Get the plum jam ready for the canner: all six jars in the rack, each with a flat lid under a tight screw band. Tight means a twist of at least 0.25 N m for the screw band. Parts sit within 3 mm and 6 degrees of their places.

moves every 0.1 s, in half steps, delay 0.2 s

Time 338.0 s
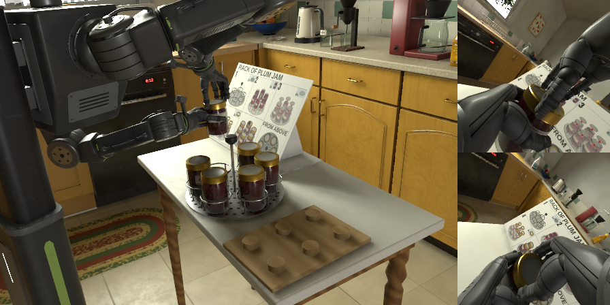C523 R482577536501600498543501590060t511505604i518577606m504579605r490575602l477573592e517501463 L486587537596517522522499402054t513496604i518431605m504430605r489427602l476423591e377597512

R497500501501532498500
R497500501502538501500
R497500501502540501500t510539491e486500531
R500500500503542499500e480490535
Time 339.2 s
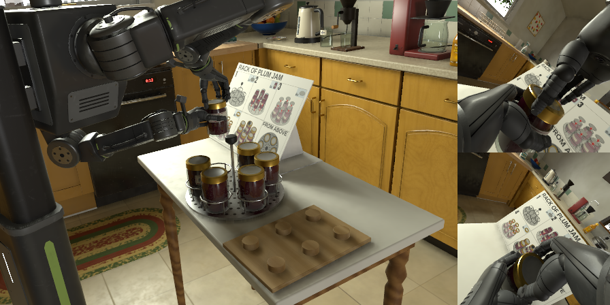C523 R482576536501600498555501584060t512506604i519577606m504579605r490575602l477573592e516502466 L486587537597516520521499402054t513496604i518431605m504430605r489427602l476423591e377597513

Li500499500m500499500r500499500l500498499
Lt500501500i500499500m500498500r500498500l500498499
Rt503539490i499478498r500495500 L498498499t500502500i500499500m500498500r500497500l500497499
Rt499538491m501489499r500498500 Lt500505500i500495500m500494500r500494500
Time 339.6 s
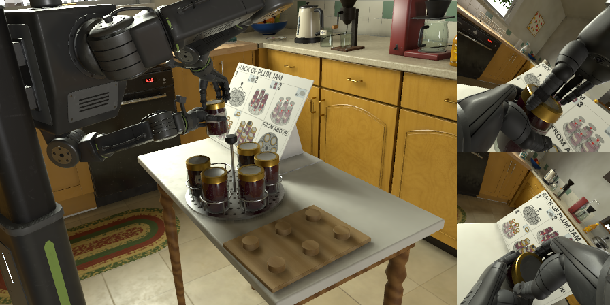C523 R482577536500600498555501584059t521506604i516577606m502577605r489572602l477573592e516502466 L486587537597516520520499402058t513498604i518427605m503428605r489426602l476422591e377597513

Rt497538491r501500500 Lt500510500i500488500m500489500r500490500l500492496
Lt500514498i500486499m500485500r501488500l501493496
Rt495538491i501478499m502489499r501499500 Lt500508499i500489498r501491500l501493496
Rt495538491r501495500 Lt500502500i500492497l500495497
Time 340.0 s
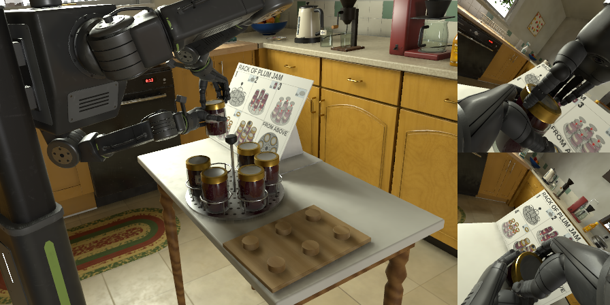C523 R482577536500600498556501583058t521506604i515578605m501577605r489572602l477573592e516502466 L486587537596517521521499402077t513507604i518416605m503419606r489417602l476417588e377597513

R496496498 Li500496498l499497498
Rt496538491m502488499r501495500 Li500499499
Li500503502
Rt496538491 Lt500499500i500504502
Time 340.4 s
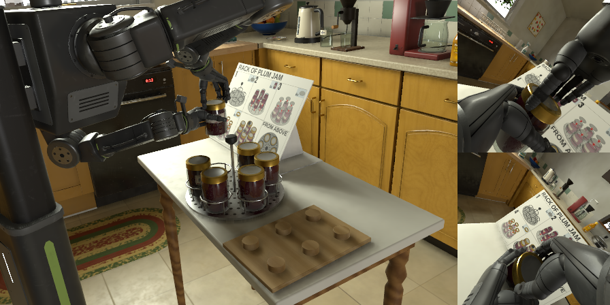C523 R482577536500600499556501583059t518506605i516578605m502578605r489573603l477573592e516502467 L486587537596517521521499402081t513512603i518407602m503411605r490410602l477413586e377597512

hold
Ri500478499r501496499 L493498497
L468498493
L438498488
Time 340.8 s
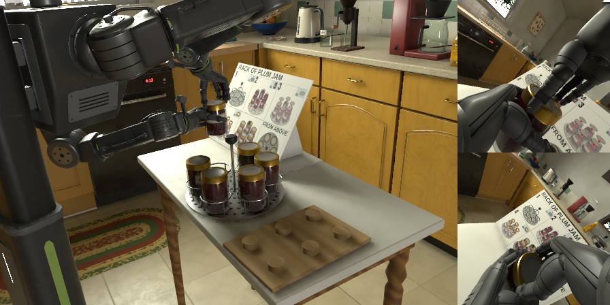C523 R482577536500600499556501583059t514506605i516577605m502578606r489574603l477573592e516502467 L486587537596517521522499402081t513510603i518410604m503411605r490410602l477414587e377597512

L417498485
L408498490
L409498517e413494523
R498498495498496499500 L413500549e411486544
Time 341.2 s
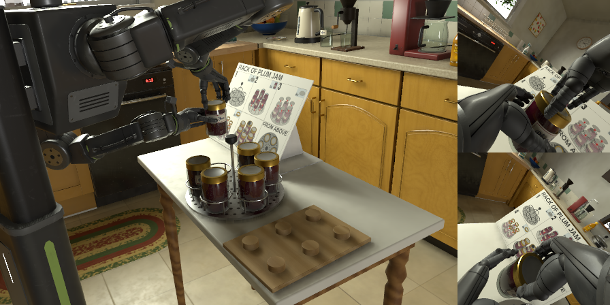C523 R482577536500600499556501583059t513506605i517577605m503578605r490574602l477573592e516502466 L478587535596517521522498402081t513510603i518411604m503411605r490410602l477414587e371597512

R494510473496480500500 L412500586e409478567
R488524449489460500500 L416498607e408468575
R485538421482434501500t499538491m502487499r501494500 L423498606e418466571
R485544406478416501500 L439496589e434466561
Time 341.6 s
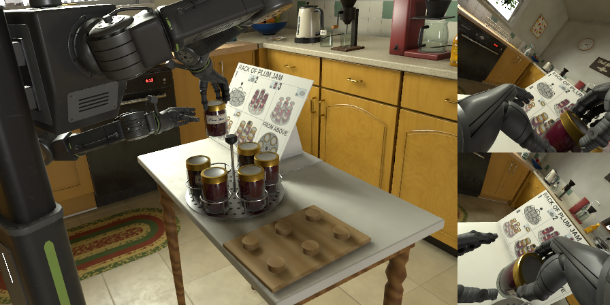C523 R481578535501600497552502586059t513506605i517577605m503578605r490574602l477573592e516502466 L464587543596517521521498402081t513510603i518411604m503411605r490410602l477414587e357596516

R492546405478414499500e528516416 L461496559
R498546411481424498500e526534422 L479498532
R501546437486446498500e521552443
R502546461492468499500
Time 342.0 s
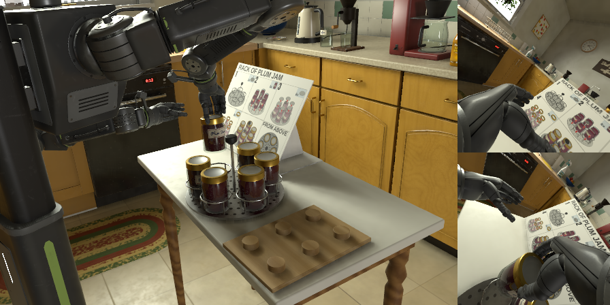C523 R480585521504599487514512598060t511506605i517577605m504579606r490575602l477573592e520504455 L455587556596517521521498402081t513510603i518411604m503411605r490410602l477413586e345591526

R501534483 L497498501
hold
R497506497t502538491r500494500
hold
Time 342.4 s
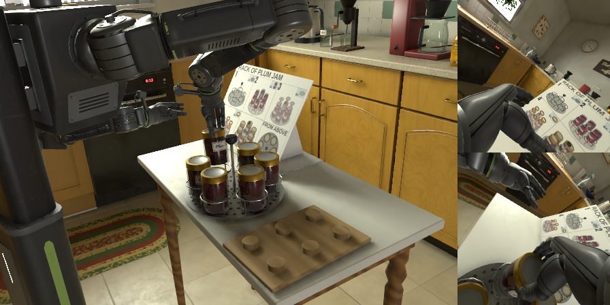C523 R480592515507598484495517598060t511506605i517577605m504579606r490575602l477573592e523511448 L455587557596517521521499402081t513510603i518411604m503411605r490410602l477413586e344590527

hold
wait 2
Rt503538491
hold
R497494501
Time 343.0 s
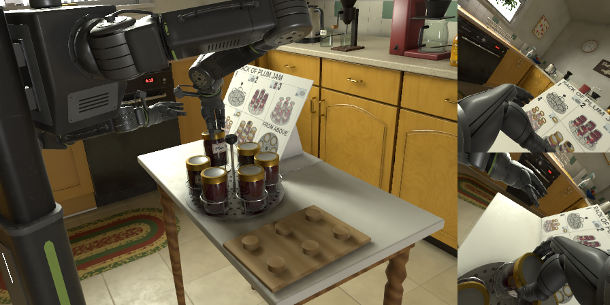C523 R480593514508598484495517598060t511506605i517577605m504579606r490575602l477573592e524512448 L455587557596517521522499402081t513510603i518411604m503411605r490410602l477413586e344590527

hold
hold
hold
hold
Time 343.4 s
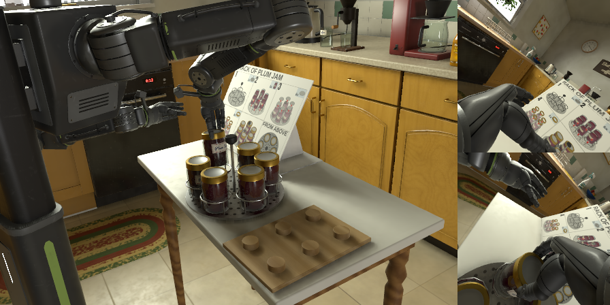C523 R480593514508598484495517598060t513506605i517577605m504579606r490575602l477573592e524512448 L455587557596517521522499402081t513510603i518411604m503411605r490410602l477413586e344590527

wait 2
R498500499499498497500
R498504499
R498508499500498496500
R498512499500498496500
R497512501
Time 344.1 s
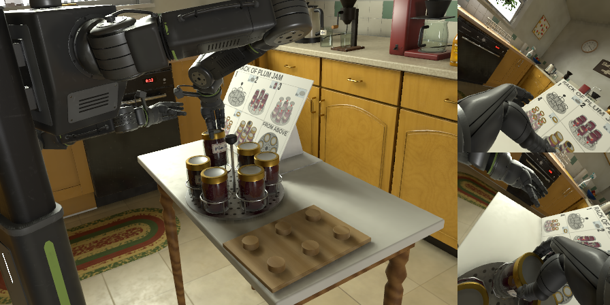C523 R480593515508598483494517598060t513506605i517577605m504579606r490575602l477573592e523512449 L455587557596517521522499402081t513510603i518411604m503411605r490410602l477413586e344590527

R496508505
R492504508
R492500508502500501500
R496498500505500502500
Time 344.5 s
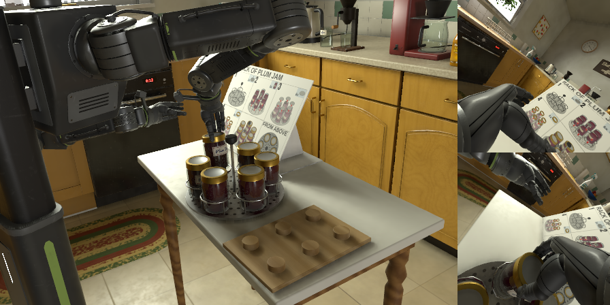C523 R480595515510598483494517598060t513506605i517577605m504579606r490575602l477573592e523513450 L455587557596517521522499402081t513510603i518411604m503411605r490410602l477413586e344590527

R501500494511500505500t503538490m500487498
R506500487515500506500
R506502485516500507500
R506502485514500508500
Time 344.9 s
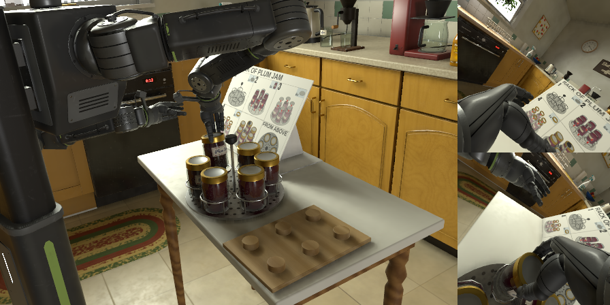C523 R480596515509599486494514599059t513506605i517577605m503578605r490574602l477573592e524515450 L455587557596517521522499402081t513510603i518411604m503411605r490410602l477413586e344590527

R506504485512500507500
R506504487513500506500
R504508486511500505500
R504508486509500504500
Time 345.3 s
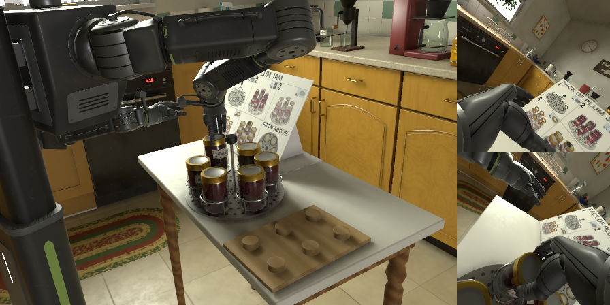C523 R481597514504600494493507600059t514506605i517577605m503578605r490574602l477573592e525518442 L455587557596517521521499402081t513510603i518411604m503411605r490410602l477413586e344590527

R502510490t500538491
R499512493504500502500
R499512497
R498512499
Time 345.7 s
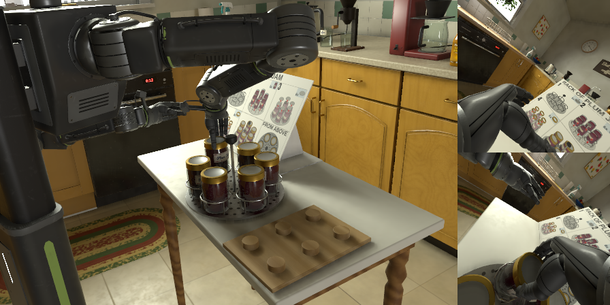C523 R482599512502600498493502600059t514506605i517577605m503578605r490574602l477573592e525521437 L455587557596517521522499402081t513510603i518411604m503411605r490410602l477413586e344590527

R498512499
R498512499
R498512499t499538491
R498512499
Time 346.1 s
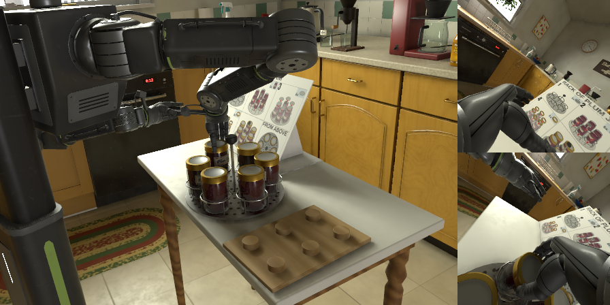C523 R482601512502600499493501600059t514506605i517577605m503578605r490574602l477573592e525523436 L455587557596517521522499402081t513510603i518411604m503411605r490410602l477413586e344590527

R496512498e500500509
R498510499e500498509
R498508499e500502504
Re500504500
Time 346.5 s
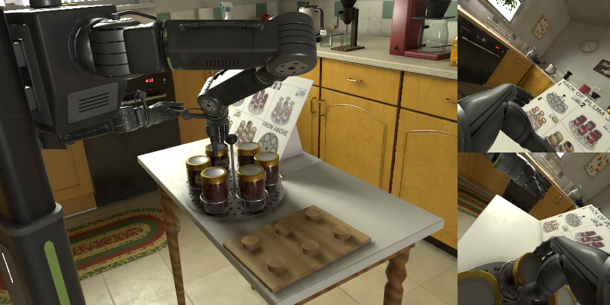C523 R482604512502600499493501600059t513506605i517577605m503578605r490574602l477573592e525525437 L455587557596517521522499402081t513510603i518411604m503411605r490410602l477413586e344590527

hold
hold
hold
hold
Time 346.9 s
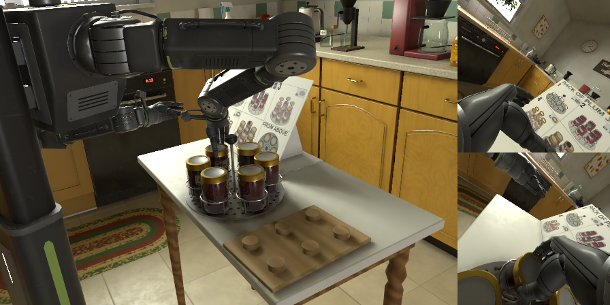C523 R482604512502600499493501600059t513506605i517577605m503579605r490574602l477573592e525525438 L455587557596517521521499402081t513510603i518411604m503411605r490410602l477413586e344590527

hold
R498498499t499522497i500488500m501493499r501497500l500501500
R498496499t500502500i500499500m500499500r500499500l500501500
Rt500499500i500501500m500501500r500501500
R498492499t500499500i500501500m500501500r500502500l500501500
R498468499t500499500i500502500m500502500r500503500l500502499
R499444497t500499500i500503500m500503500r500503500l500503499
R503428499500506500500t500492499i500505500m500507500r500507500l500508497
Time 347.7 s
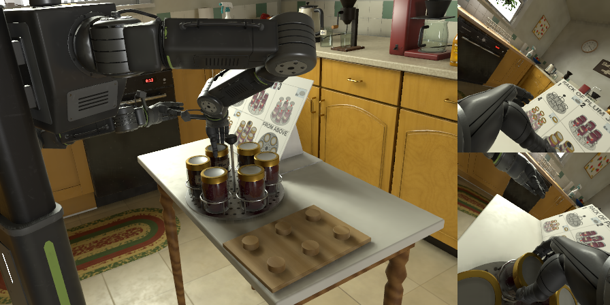C523 R482604512502600499493501600064t513503604i517579605m503580605r490576602l477574592e525525437 L455587557596517521522499402081t513510603i518411604m503411605r490410602l477413586e344590527

R509422500500514500500t500487498i500507499m500508500r500511500l499512495e499452482
R531412498500530500500t500490499i500506499r500508500e497446472
R557402495500546500500t500496500i500504499
R591396483500564500500m501500500
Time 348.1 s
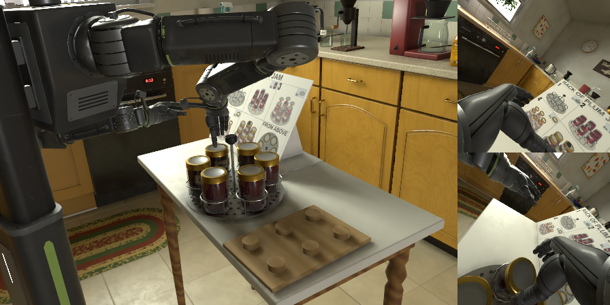C523 R483595512502600499496501600078t513496604i517585605m503587605r490584603l477581589e525519435 L455587557596517521522499402081t513510603i518411604m503411605r490410602l477413586e344590527

R615398468499578502500i500499501m501499500
R630408448501584503500i500498501m500498500
R634422434502582501500m500498500
R620438431502568501500
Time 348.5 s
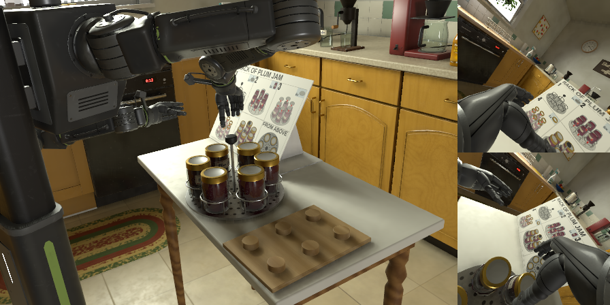C523 R494580511501600499524501597081t512491604i517589604m503589605r489587602l477586587e524512426 L455587557596517521521499402081t513510603i518411604m503411605r490410602l477413586e344590527

R599454434500552500500
R566470455
R536484472
R514494489
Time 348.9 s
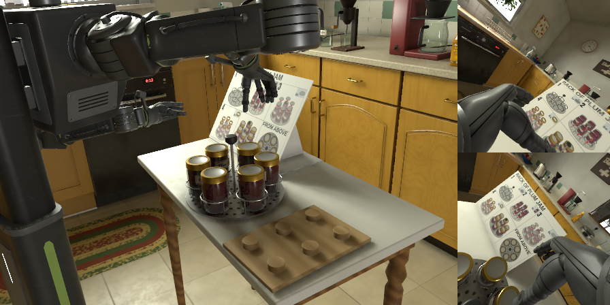C523 R513569501499600500559501581081t513491604i517587605m503587605r489587602l477586587e520513410 L455587557596517521521499402081t513510603i518411604m503411605r490410602l477413586e344590527

hold
hold
hold
hold
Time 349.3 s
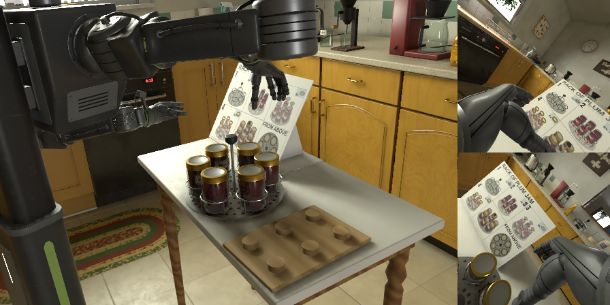C523 R518567498500600499564501577081t513491604i517587605m503587605r489587602l477586587e519514406 L455587557596517521522499402081t513510603i518411604m503411605r490410602l477413586e344590527

hold
hold
R497500501
hold
hold
R498500499
hold
hold
R498498499500502500500
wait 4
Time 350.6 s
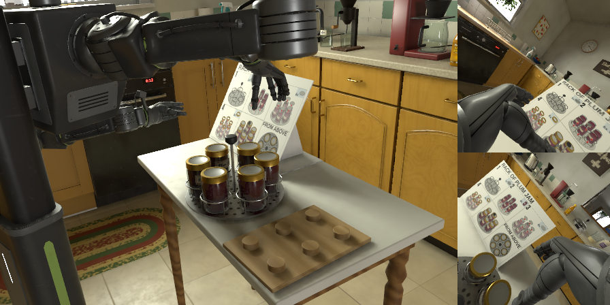C523 R518568498500600499565501576081t513491604i517587605m503587605r489587602l477586587e519514407 L455587557596517521522499402081t513510603i518411604m503411605r490410602l477413586e344590527

hold
hold
hold
hold
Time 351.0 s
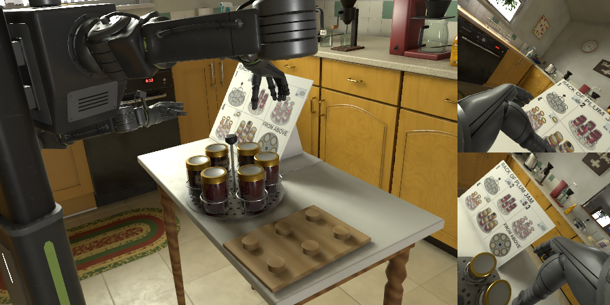C523 R518568498499600499565501576081t513491604i517587605m503587605r489587602l477586587e519514407 L455587557596517521522499402081t513510603i518411604m503411605r490410602l477413586e344590527

hold
hold
hold
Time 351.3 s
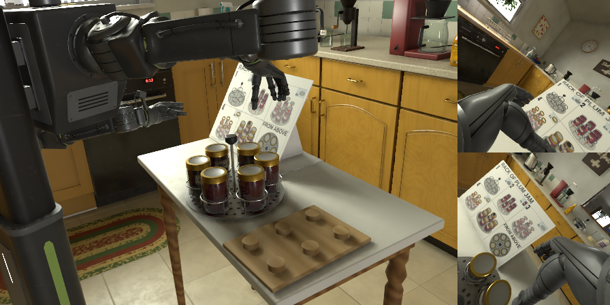C523 R518568498499600499565501576081t513491604i517587605m503587605r489587602l477586587e519514407 L455587557596517521522499402081t513510603i518411604m503411605r490410602l477413586e344590527

hold
hold
hold
hold
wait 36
done
